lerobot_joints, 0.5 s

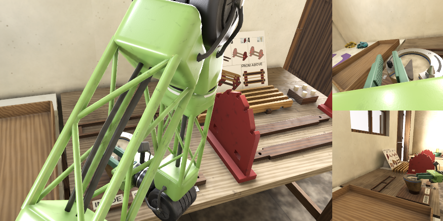R joints 13 43 140 99 90 -3, 664 106 155, 37 93 0, 93 -37 1, 25. Torso joints 561. Base. Camera 173 -189 692, 79 21 -57, 30 -95 7
{"j1.pos": 12.9, "j2.pos": 42.6, "j3.pos": 139.9, "j4.pos": 98.9, "j5.pos": 90.1, "j6.pos": -3.1, "grip.pos": 24, "t1.pos": 560.6, "forward.pos": 0.0, "left.pos": 0.0, "turn_left.pos": 0.0}

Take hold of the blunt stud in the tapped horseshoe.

{"j1.pos": 12.0, "j2.pos": 38.2, "j3.pos": 128.8, "j4.pos": 74.9, "j5.pos": 82.0, "j6.pos": -22.4, "grip.pos": 24, "t1.pos": 560.5, "forward.pos": 0.1, "left.pos": 0.0, "turn_left.pos": 0.0}
